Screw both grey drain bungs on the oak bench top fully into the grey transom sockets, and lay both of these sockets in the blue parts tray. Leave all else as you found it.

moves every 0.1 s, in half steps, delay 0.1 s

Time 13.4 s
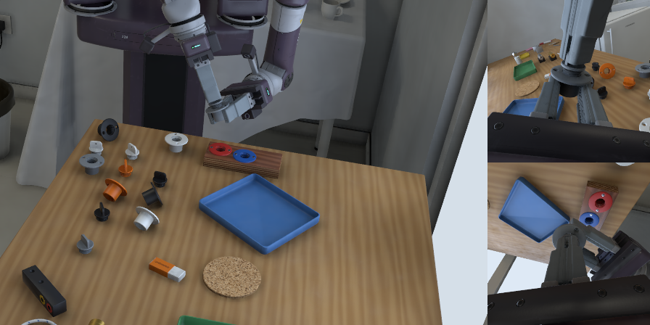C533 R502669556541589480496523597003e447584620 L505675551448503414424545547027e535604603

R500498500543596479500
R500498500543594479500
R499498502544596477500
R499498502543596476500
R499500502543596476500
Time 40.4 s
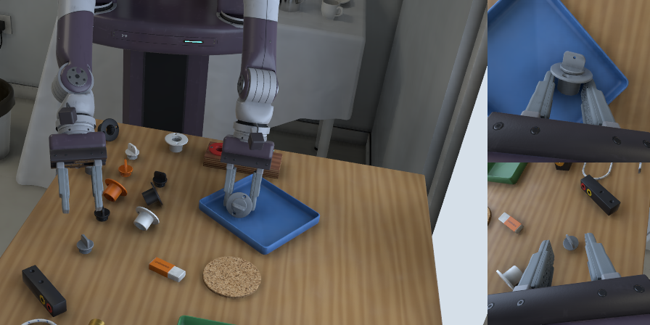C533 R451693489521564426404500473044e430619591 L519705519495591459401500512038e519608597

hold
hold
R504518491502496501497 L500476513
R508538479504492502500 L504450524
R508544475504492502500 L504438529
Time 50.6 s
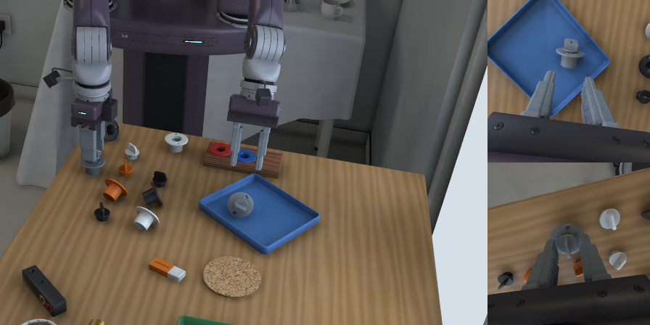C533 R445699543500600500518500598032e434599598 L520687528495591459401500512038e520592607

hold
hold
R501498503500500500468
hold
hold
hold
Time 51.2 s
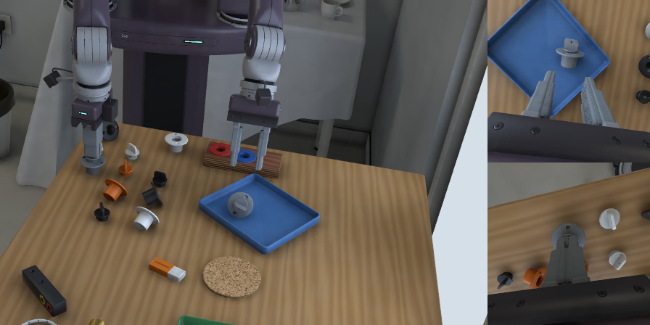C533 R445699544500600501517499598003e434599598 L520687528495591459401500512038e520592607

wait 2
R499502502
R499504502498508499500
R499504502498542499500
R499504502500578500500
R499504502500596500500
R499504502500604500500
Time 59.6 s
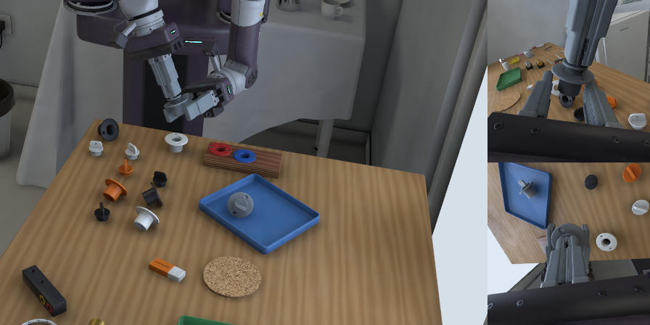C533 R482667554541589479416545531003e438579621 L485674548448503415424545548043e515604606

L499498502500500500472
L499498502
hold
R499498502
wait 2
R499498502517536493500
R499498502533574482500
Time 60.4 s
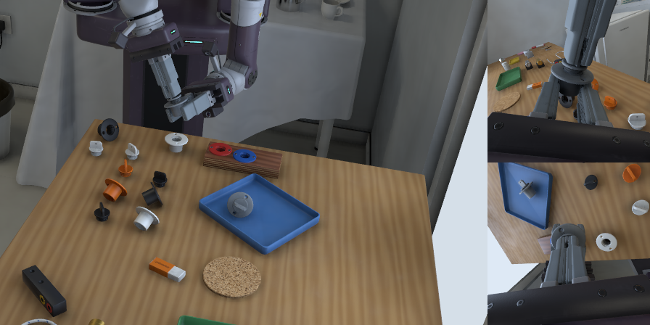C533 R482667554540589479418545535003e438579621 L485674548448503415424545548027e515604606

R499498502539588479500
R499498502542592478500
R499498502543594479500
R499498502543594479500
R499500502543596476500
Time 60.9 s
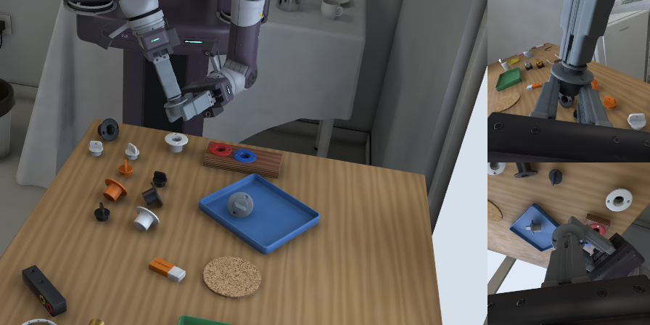C533 R483667554540589480497523597003e438578621 L484674548448503415424545548027e515605606

R499500502543596476500
R499498502544596477500
R499500502544596477500
R498500504544594477500
R498498504544594477500
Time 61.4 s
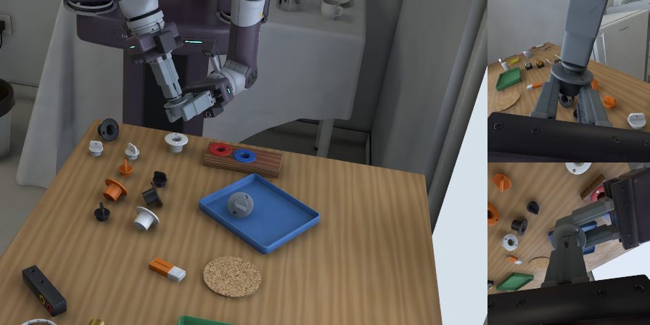C533 R483668554541589479572482567003e438578621 L485674548448503415424545548027e515605606

R498498504543596479500
R501500503544596477500
R501500503544596477500
R499500502544596477500
R498498504544594477500
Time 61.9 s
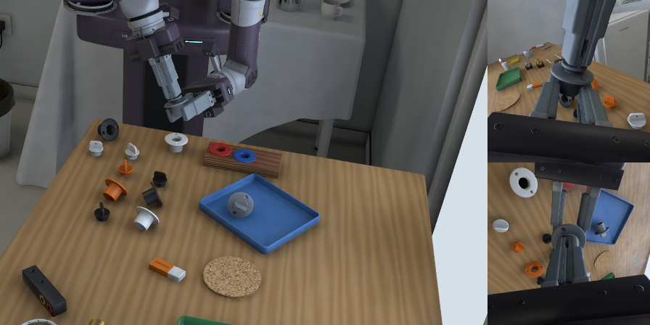C533 R483668554540589479585455472003e438578621 L485674548448503415424545548027e515605606

R498498504544594477500
R501498503544594477500
R501500503544596477500
R501500503544596477500
R501500503543596476500
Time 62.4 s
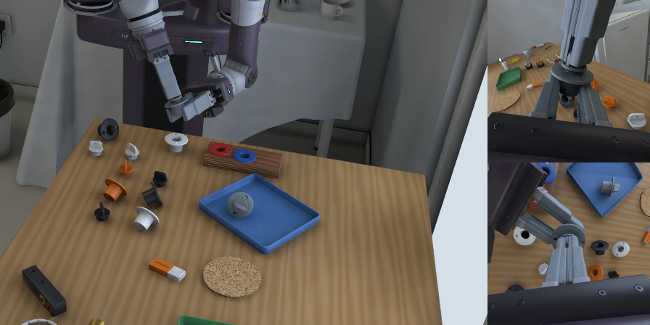C533 R483668554540589479513472405003e438578620 L485674548448503415424545548027e515604607

R499498502543594476500
R499498502544594477500
R501498503544596477500
R501498503542594478500
R501498503542590478500
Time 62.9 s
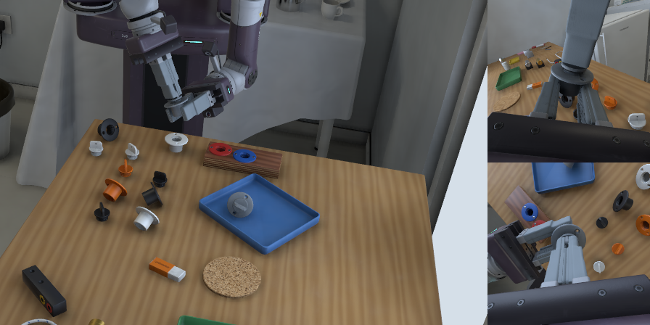C533 R483668554540589479428516432003e438578620 L485674548448503415424545548027e515604607

R499498502536580480500
R499498502521548488500
hold
hold
R499498502500500500500
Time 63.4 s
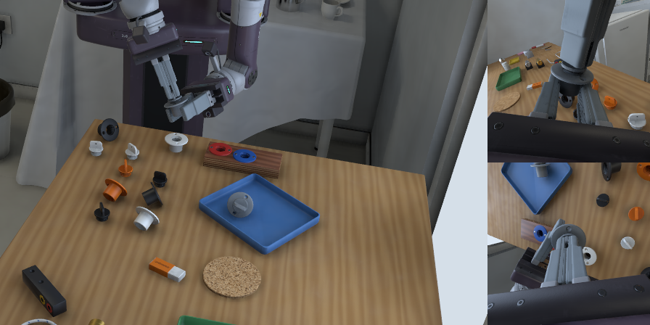C533 R483668554540589479409536477003e438578620 L485674548448503415424545548027e515604606

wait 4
R499498502501500498500 L499498502500500500515
R499498502500498500500
R499498502491480505500
R501498503480458510500
R501498503468434516500 L501498503
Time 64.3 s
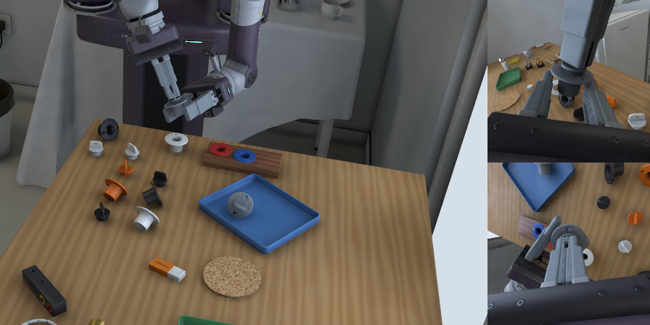C533 R483668554540589480412532466003e438578620 L485674548448503415424545548042e515604607

R499498502461414521500 L502498505
R499498502458406522500
R499498502457404521500
R499500502457404521500
R499498502456406523500
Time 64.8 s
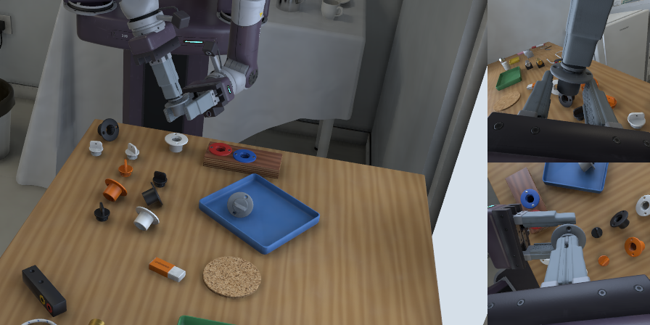C533 R483668554541589480468493405003e438578620 L485674549448503415424545548042e515604607

R499496502456406523500
R499498502456404523500
R499498502457404521500
R499500502458404522500
R499498502456406523500
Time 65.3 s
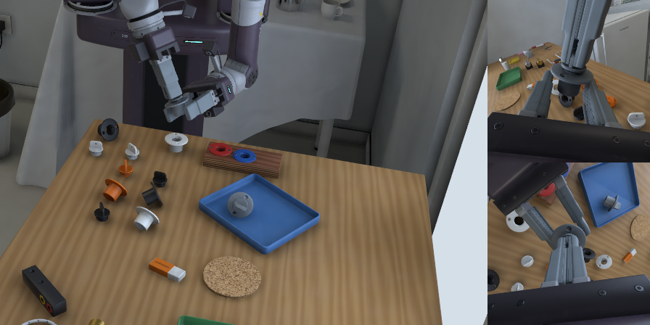C533 R483668554541589480558458430003e438578620 L485674549448503415424545548042e515604607

R499498502456406523500
R498498504456404523500
R498498504456404523500
R499498502456406523500
R499498502457404524500
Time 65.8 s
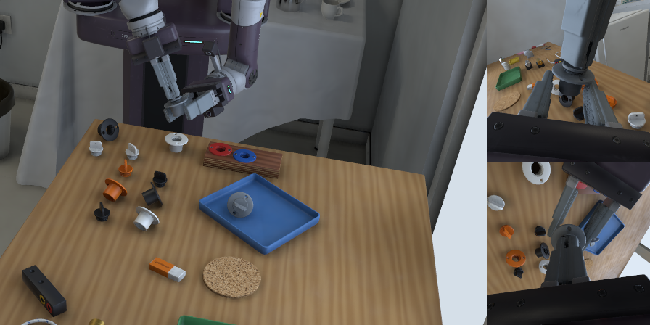C533 R483668554541589479590464524003e438579621 L485674549448503415424545548042e515604607

R499498502457404524500
R499498502456406523500
R499498502456406523500
R499498502456404523500
R499498502456404523500
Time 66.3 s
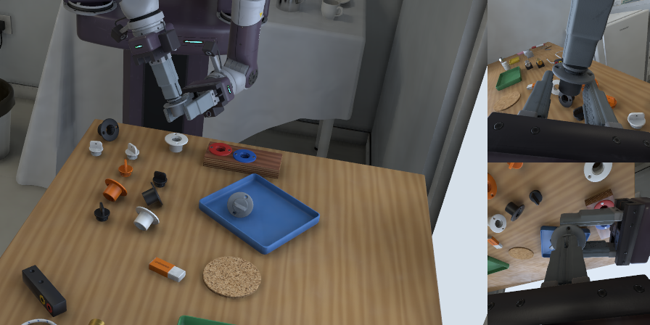C533 R483668554540589479534507594003e438580621 L485674549448503415424545548042e515604607

R499500502457406521500
R499498502457404521500
R499496502457408521500
R501498503465426518500
R501498503476448513500 L499498502500500500474
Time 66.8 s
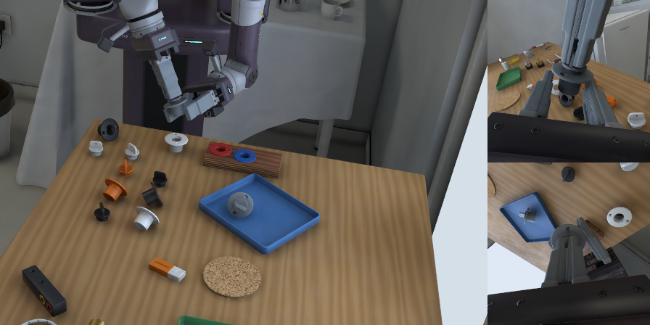C533 R483668554541589479446542573003e438581622 L485674549448503415424545548042e515604607

R498498504486472507500
R497498501497494501500
R499498502509520495500
R499498502519544489500
R499498502530566483500
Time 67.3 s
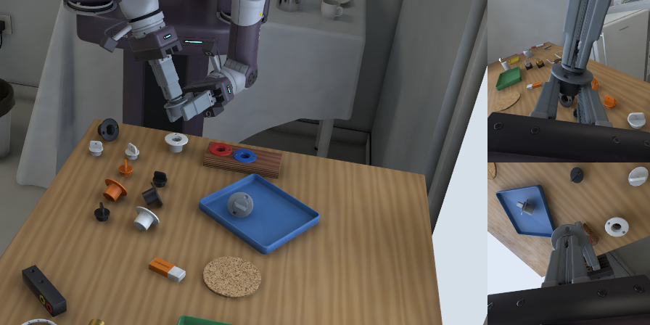C533 R483668554541589479441543568003e438581622 L485674549448503415424545548027e515604607

R499498502539586479500
R499498502543594479500
R499498502543594479500
R499500502544596477500
R499498502544596477500
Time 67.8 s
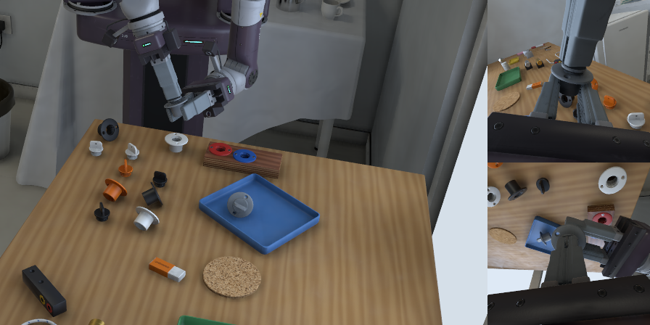C533 R483668554540589479522513597003e438580621 L485674549448503415424545548027e515604607

R498498504544596477500
R498500504542594478500
R498500504543594479500
R499498502544596477500
R499498502544596477500
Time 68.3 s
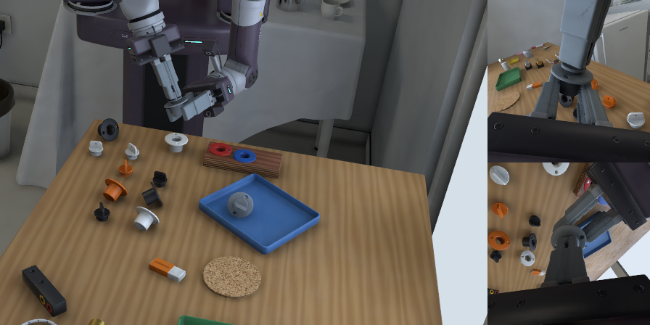C533 R483668554540589479588469536003e438580621 L485674549448503415424545548027e515604607

R498498504544596477500
R498500504544596477500
R501498503544594477500
R501498503544594477500
R500498504544596477500
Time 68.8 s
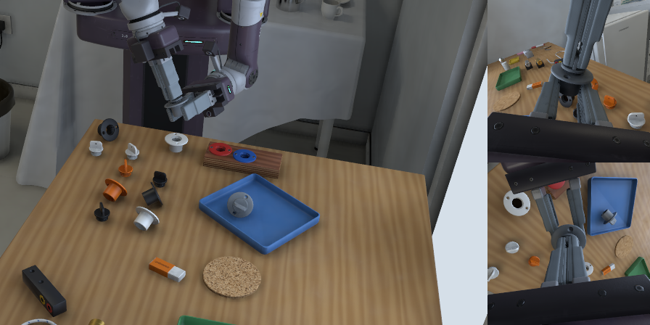C533 R483668554541589480566456440003e438579620 L485674549448503415424544548027e515604607

R498498504543596479500
R499498502543594479500
R501500503543596476500
R501498503543596476500
R501498503544594477500
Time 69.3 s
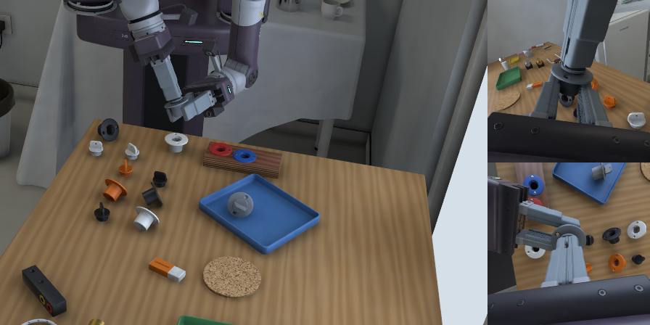C533 R483668554541589479470491405003e438579620 L485674549448503415424545548027e515604607

R499498502544594477500
R499498502544596477500
R499498502542592478500
R499498502533574482500
R499498502524552487500
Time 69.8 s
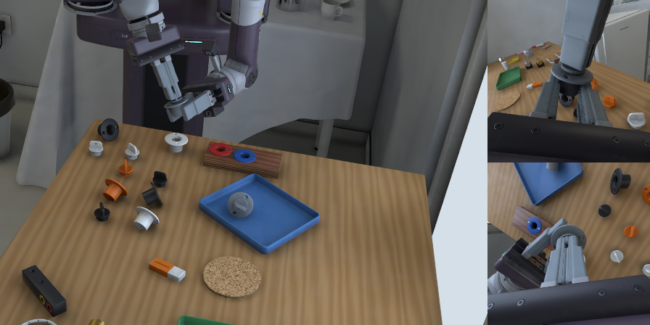C533 R483669554541589479414530459003e438579620 L485674549448503415424545548027e515604607

R499498502514528493500
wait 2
R499498502500500500500
hold
L499498502498500499515
hold
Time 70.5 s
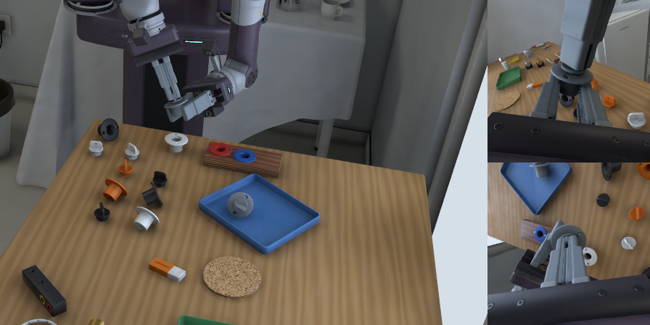C533 R483669554540589479409536478003e438579620 L485674549448503415424545548027e515604607

R499498502498498499500
R501498503491480505500
R501498503481458511500
R499498502468432516500
R499498502460414519500
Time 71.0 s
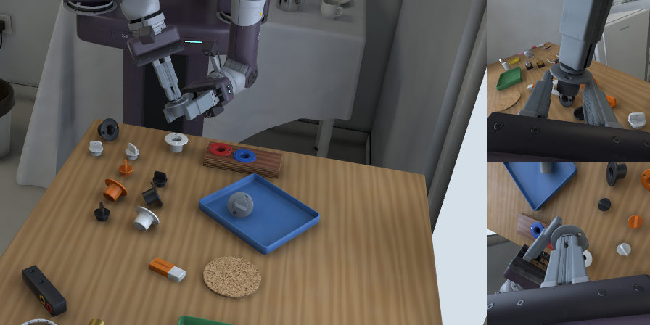C533 R483669554540589480413530461003e438579620 L485674549448503415424545547042e515604607

R498498504457408521500
R498498504456406523500
R499498502456406523500
R499498502457404524500
R499498502457404524500
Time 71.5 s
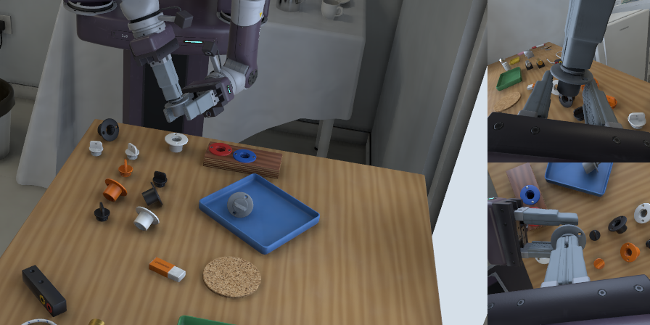C533 R483669554540589479476488404003e438579620 L485674549448503415424545547042e515604607

R499500502457404521500
R499498502457404521500
R499498502456406523500
R499496502456406523500
R499498502457404524500
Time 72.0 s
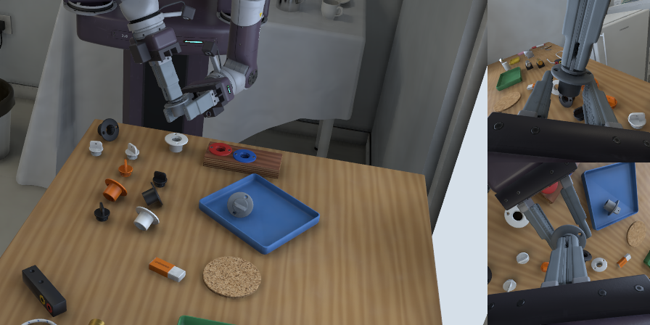C533 R483669554541589479564456437003e438579621 L485674549448503415424545547042e515604607

R499498502457404524500
R499498502457406521500
R499498502457406521500
R499500502456404523500
R501498503456404523500
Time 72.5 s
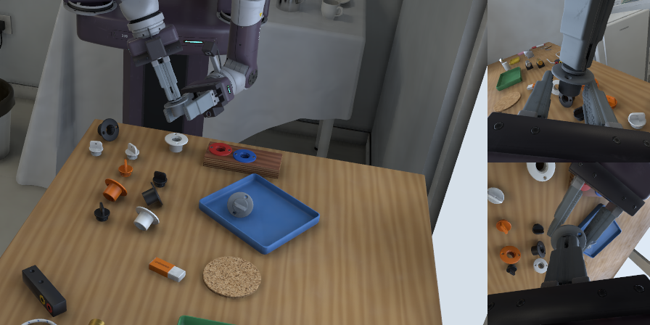C533 R483669554541589480589467533003e438580621 L485674549448503415424545547042e515604607

R501498503456406523500
R499498502456406523500
R499498502456404523500
R498498504456404523500
R499498502456406523500
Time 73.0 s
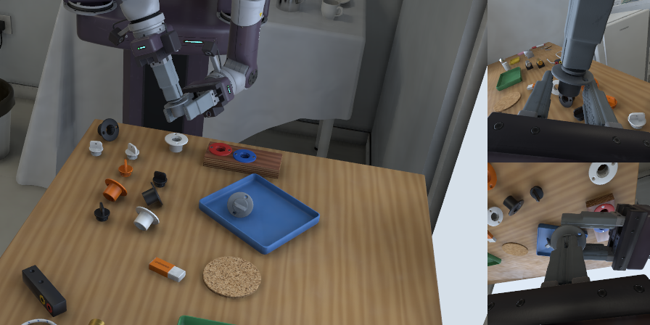C533 R483669554540589479516515598003e438582622 L485674549448503415424545547042e515604607

R499498502456406523500
R499498502458408522500
R499498502465424517500
R499498502474446512500 L499498502500500500474
R498498504486472507500
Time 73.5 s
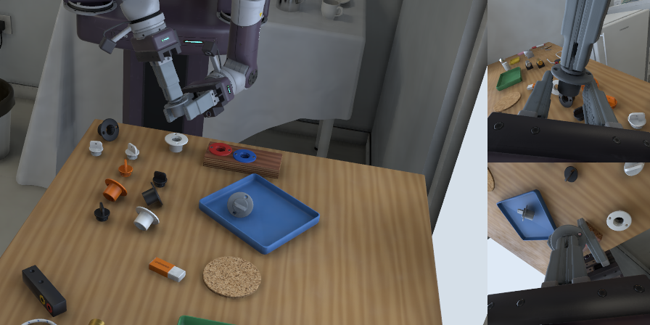C533 R483669554541589480442542569003e438583622 L485674549448503415424545547042e515604607

R499496502497498501500
R499498502518536491500
R499498502533570482500
R499498502541588480500
R499498502543594479500
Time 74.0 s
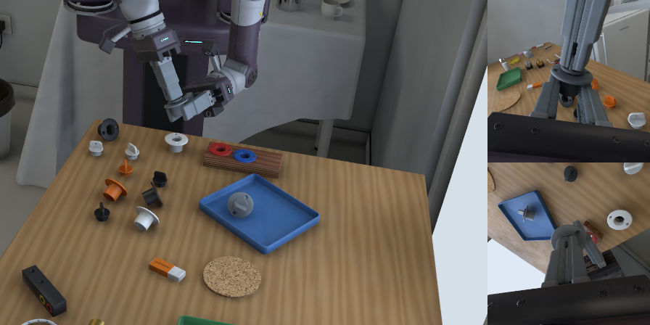C533 R483669554541589479455539580003e438582622 L485674549448503415425545548027e515604607

R499498502544594477500
R499498502544596477500
R498498504543596479500
R498498504543596479500
R498500504544596477500
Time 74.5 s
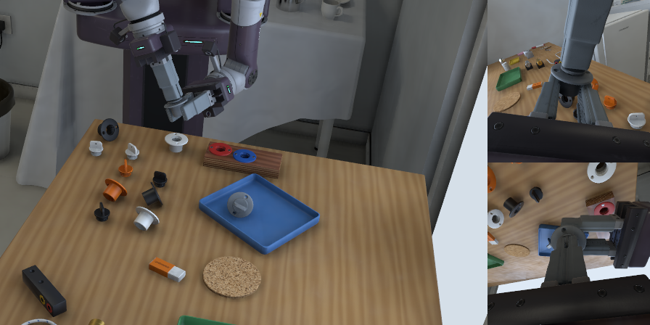C533 R483669554540589479546500589003e438581621 L485674549448503415425545548027e515604607

R499500502544594477500
R499498502544594477500
R498498504544596477500
R498498504544596477500
R500498504544594477500
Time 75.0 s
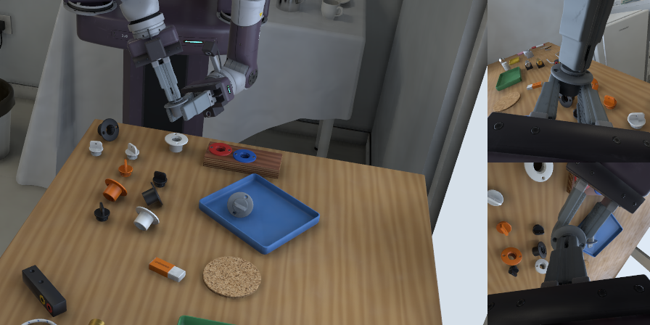C533 R483669554541589479591458499003e438580621 L485674549448503415424545548027e515604607

R501498503544594477500
R501498503544594477500
R498498504544596477500
R498498504544596477500
R501498503544594477500
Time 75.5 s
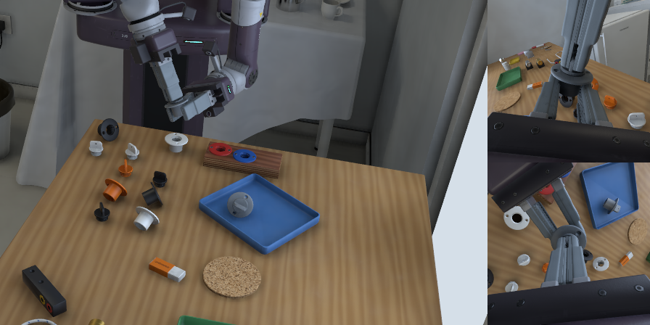C533 R483669553541589479546460421003e438580621 L485674549448503415424545548027e515604607

R501498503544594477500
R501498503544596477500
R501498503544596477500 L499498502
R499498502542592478500
R500498500539586479500
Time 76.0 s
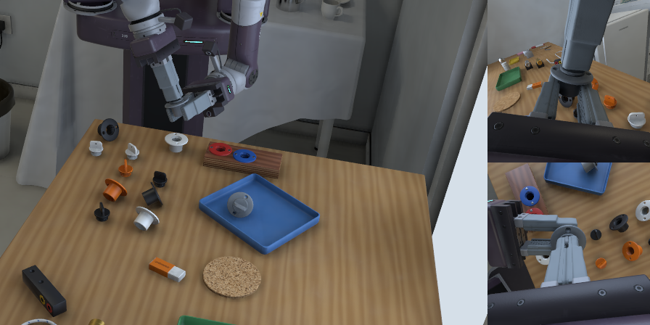C533 R483669554540589480457499410003e438579620 L485674549448504415425545548027e515604607

R500498500531572482500
R499498502522552486500
R499498502512530493500
hold
hold
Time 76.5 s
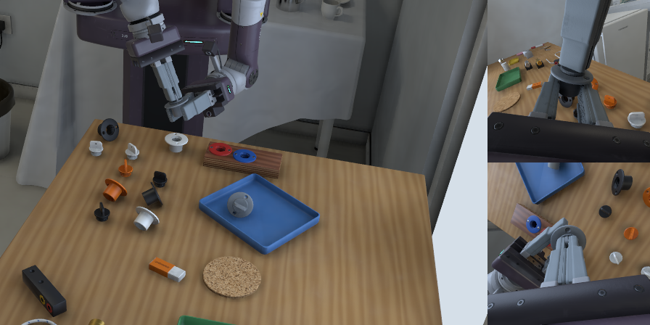C533 R483669554541589480417527451003e438579620 L485674549448503415425545548028e515604607

hold
L499498502499500502515
R499498502498498499500
R499498502488476506500 L501498503500498500500
R499498502476448513500
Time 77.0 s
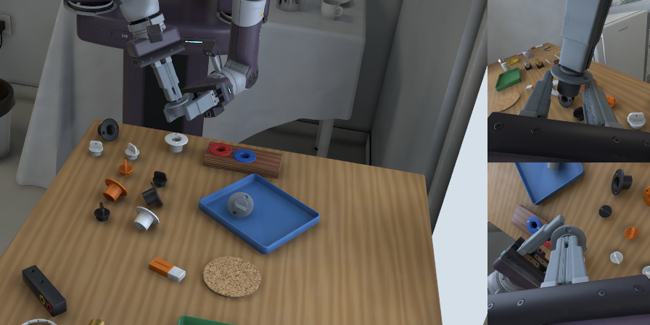C533 R483669554541589479418525448003e438579620 L485674549448503415425545548042e516605606

R499498502465426518500 L499498502
R499498502459414520500
R499498502465420518500
R499498502471436515500 L499498502500500500474
R499498502483464507500
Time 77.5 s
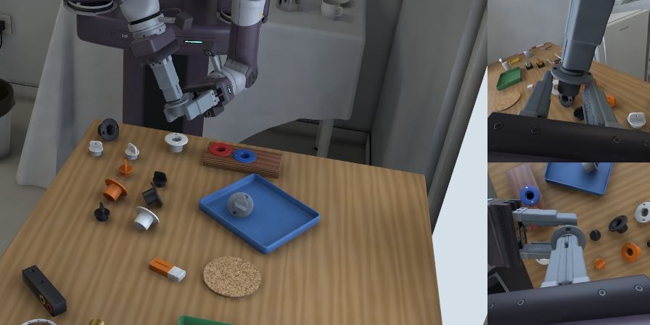C533 R483669554540589479472491404003e438580620 L485674549448503415424545548042e515604607

R501498503497496501500
R499498502517536493500
R499498502532570484500
R499498502539584479500
R499498502539586479500
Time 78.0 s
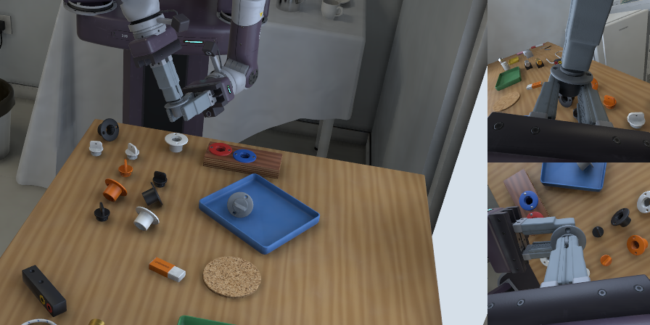C533 R483669554540589479449503414003e438579620 L485674549447503415425545548028e515604607

R499498502532572484500
R501498503521552488500
R501498503512530493500
R500498500
hold
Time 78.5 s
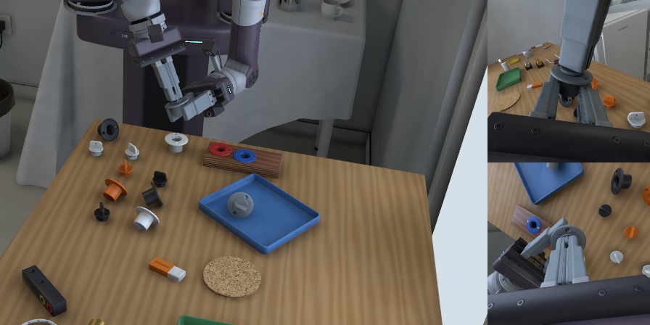C533 R483669554540589480416526452003e439579620 L485674549448503415425545548027e516604607

hold
R499498502499502497500 L499498502500500500515
R499498502496498498500
R499498502486474507500
R499498502475444515500
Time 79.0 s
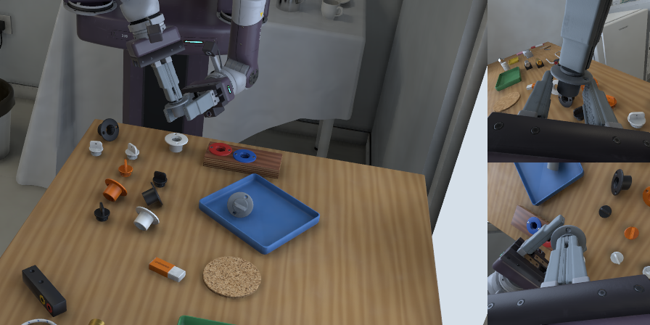C533 R483669554540589479421523444003e438579620 L485674549448503415425545548042e516604607

R499498502465422518500
R499500502459412520500 L499500502
R499498502465420518500
R499498502471436515500 L501498503500500500474
R499498502482464509500
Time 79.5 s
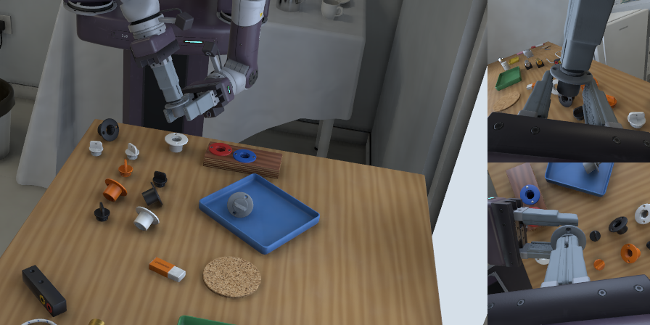C533 R483669554541589480474490404003e438580620 L485674549448503415425545548040e515604606

R499498502497494501500 L499498502
R499498502517534493500
R499498502532570484500
R501498503538584481500
R501498503539584479500
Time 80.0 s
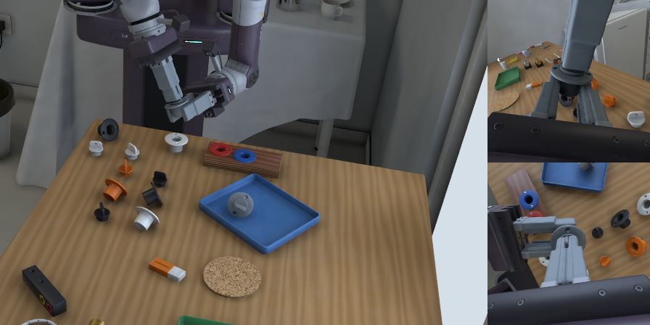C533 R483669554540589480451502413004e438580620 L485674549447504415425545549028e516604607

R499498502533572482500
R497498501521552488500
R499498502511530492500
hold
L499498502499498502500
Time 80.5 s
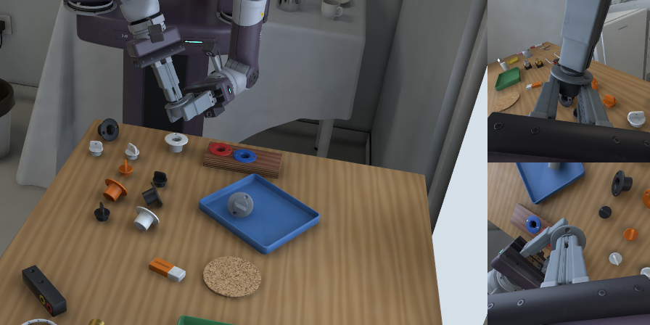C533 R483669554541589479418526449003e438579620 L485674549447504415425545549027e516604607

R500498500500502500500
hold
hold
L501498503500498500515
R499498502498498499500
